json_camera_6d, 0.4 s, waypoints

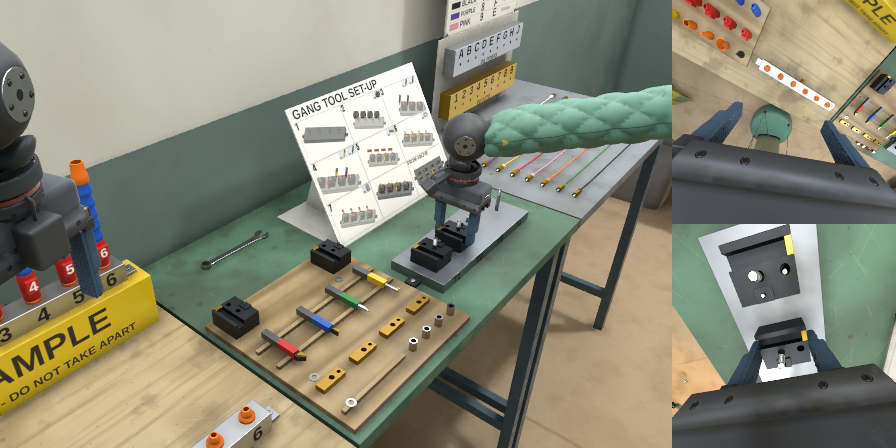R 238 18 1197, 0 84 54, -76 -35 55, 60. L -258 86 522, 0 85 53, 39 -49 78, 110. Camera 1559, 0 -85 -53
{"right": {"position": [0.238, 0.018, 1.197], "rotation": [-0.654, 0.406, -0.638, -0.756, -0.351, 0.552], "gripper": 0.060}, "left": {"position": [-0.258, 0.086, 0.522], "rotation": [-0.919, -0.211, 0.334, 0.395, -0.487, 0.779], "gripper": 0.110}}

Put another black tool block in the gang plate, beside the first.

{"right": {"position": [0.238, 0.018, 1.198], "rotation": [-0.654, 0.406, -0.638, -0.756, -0.350, 0.553], "gripper": 0.075}, "left": {"position": [-0.258, 0.086, 0.522], "rotation": [-0.919, -0.210, 0.334, 0.395, -0.486, 0.780], "gripper": 0.110}}
